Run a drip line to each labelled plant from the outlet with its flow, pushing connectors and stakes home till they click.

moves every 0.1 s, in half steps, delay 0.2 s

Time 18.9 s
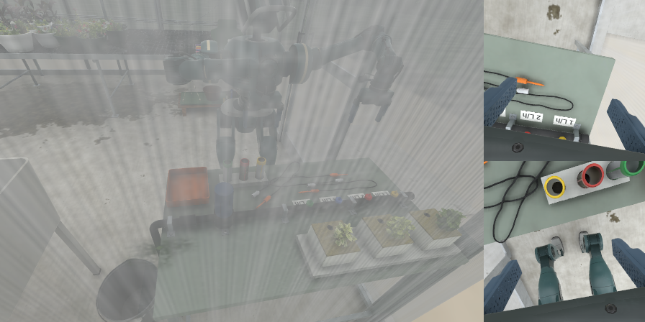C538 R527605438500600500401500487110e453560447 L632604455501600500599499513110e649541528

hold
B502499495
B506495483
B512489466
B518484450
B522481438
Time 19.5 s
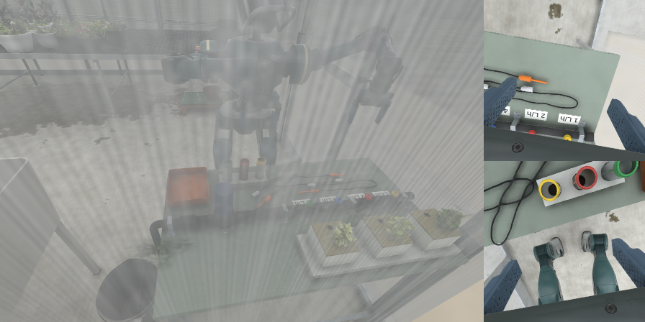C538 R525605437500600499401500488110e451560447 L630604453500600500599500512110e648541525

B524479432
B524478430
B523479434
B520482442
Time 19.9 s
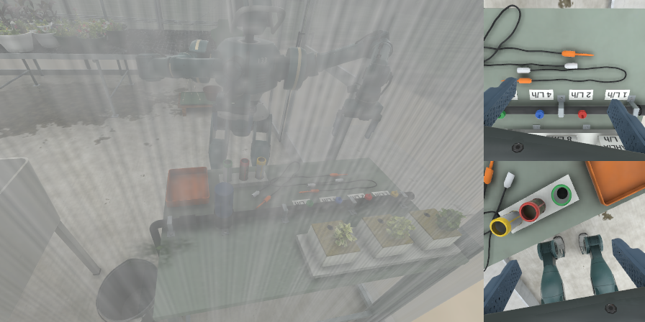C538 R496605428500600500400500508110e429560451 L603604423501600500600499492110e637541495

B515487456
B510492471
hold
hold
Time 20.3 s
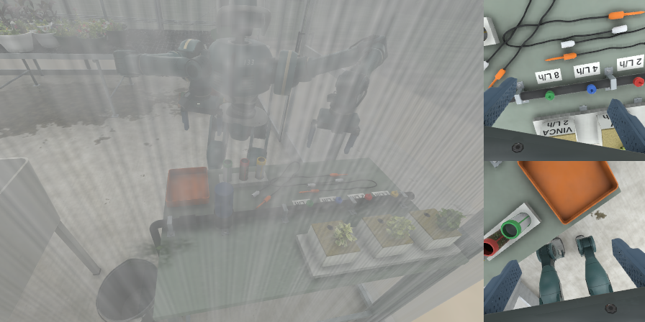C538 R474605424500600500402500522110e408560459 L579604404501600500598499478110e620540466

hold
hold
hold
hold
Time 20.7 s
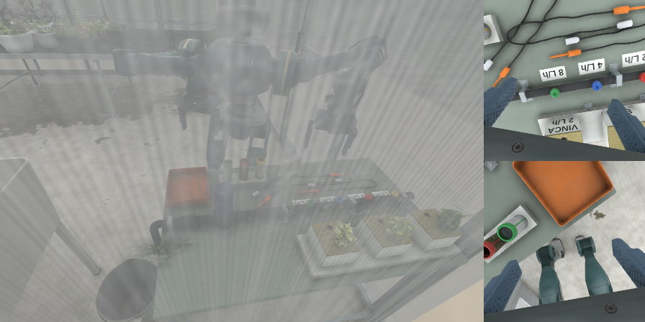C538 R472605424500600500403500524110e406560460 L576604402501600500597499476110e618541463

hold
R477498512500506500500 L500500500500500500460
R451498526500514500500 L500500500500500500460
R420500545500524500500 L500500500500500500460
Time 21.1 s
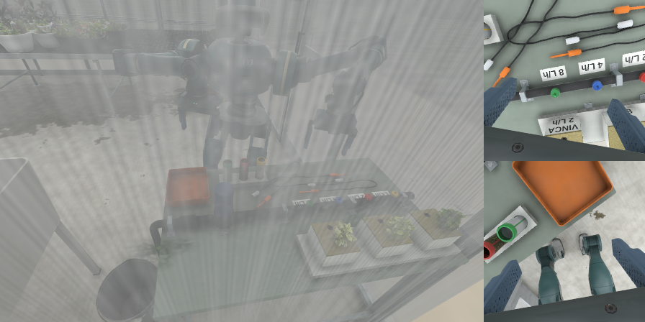C538 R472605424500600500403500524110e406560460 L576604402501600500597499476110e618541463

R404504558500532500500 L500500500500500500460
R393510568500538500500 L500500500500500500460
R388514573502544501500 L501502503500502500461
R389516577502550501500e421512618 L514512508496510500500
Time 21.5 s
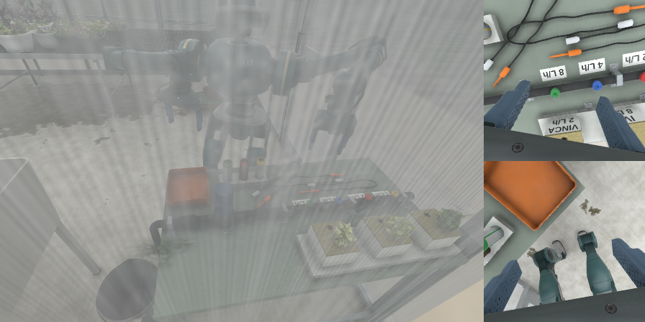C538 R454605434500600499409500542110e393561470 L576604402500600500597500476076e618541463

R390518578502552501500 L527524514490522502500
R391520580500554500500 L533540519484536506500
R391522580500556500500 L531550518483544508500
R399522577502554501500 L524550515485542509500
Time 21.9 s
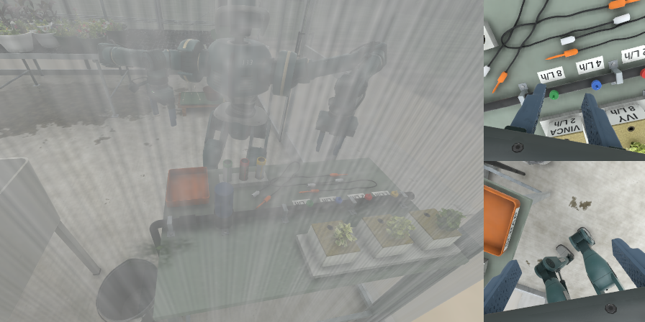C538 R434608448499600499426500568110e376565494 L579606403500600496595499469044e622545466

R404522573502552501500 L517542512488538508500
R403524575502552501500 L513540510487538509500e501686518
R399524582502552501500 L514544513488540512500
R398526586502552501500 L520552518487544514500
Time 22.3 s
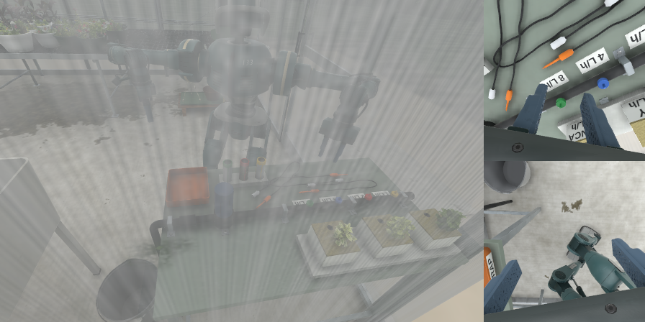C538 R410613466500600499462501592110e369571524 L584616406489598485579500439041e632575474

R399528588502550501500e544526632 L519554517485550518500
R400528591501548503500e551526620 L517558516486554520500
R405528593499544502500 L514560517488556521500
R413530597500536500500 L511566518491554520500
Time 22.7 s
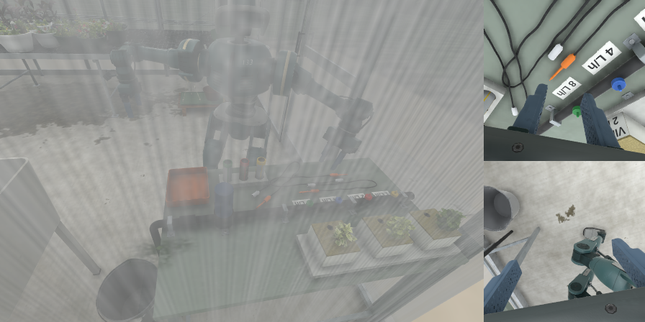C538 R391618481500600500494500600110e374576553 L587625409475595482558500419041e627605482

R423528599502528501500e563512583 L510570518493552521500
R444524591501516503500e561514569 L503566512495538515500
R467518577 L499560508499522508500
R485512553500502500500 L498540504
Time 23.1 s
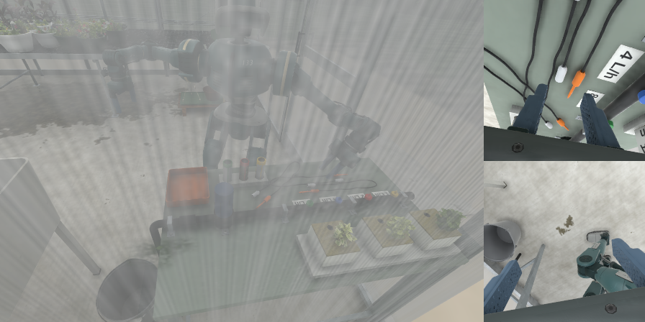C538 R371625504500600500523500597110e387580575 L589640413453588491520500402041e623615489

L499518502500502500500
hold
R501500498
L500498500500500500484
